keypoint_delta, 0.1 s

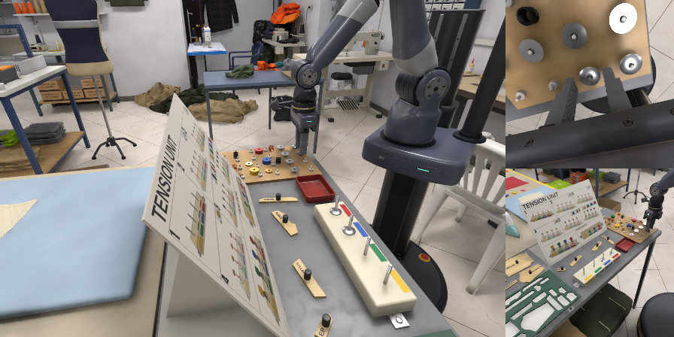R 145 383 792, 1 100 -1, -15 1 99, 34. Base. Camera 419, -1 50 87, 100 2 0

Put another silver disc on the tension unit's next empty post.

R500507500499501501499501501 B500500500
